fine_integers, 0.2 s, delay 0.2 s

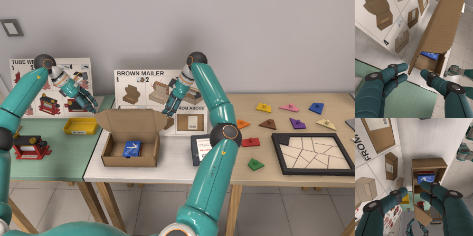R 659 -152 202, 0 50 -87, -100 -1 0, 24, tips 0 -21 146, 12 20 147, -12 19 147. L 659 153 211, 6 -48 -87, -93 -34 13, 24, tips 0 22 145, 12 -20 146, -12 -20 147. Base. Camera -152 -267 840, 76 7 -64, 5 -100 -5
65921,-15177,20205,-19360,19191,5194,2390,0,-2121,14552,1152,2010,14684,-1151,1949,14672,65863,15273,21095,22499,-15261,4645,2429,0,2158,14502,1152,-1971,14646,-1151,-1992,14665,0,0,0

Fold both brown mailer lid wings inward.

65928,-15167,20193,-19338,19220,5154,2455,0,-2113,14557,1152,2047,14695,-1152,1986,14683,66372,15833,20532,20269,-20292,3657,2418,0,2166,14500,1151,-1980,14641,-1152,-1962,14672,9,-20,1
